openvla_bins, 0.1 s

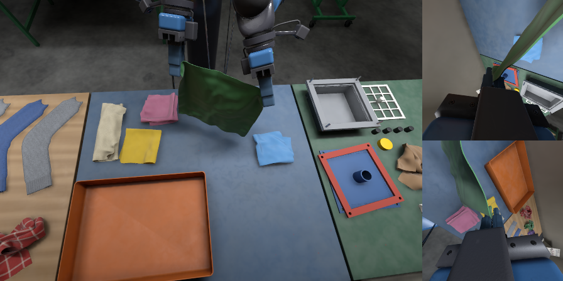R -92 -184 498, -13 83 54, -24 50 -83, 6. L 146 -103 482, 29 84 46, 24 -53 81, 6. Base. Camera 704, 6 -39 -92

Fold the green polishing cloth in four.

128 128 128 128 128 128 17 128 128 128 128 128 128 18 128 128 128
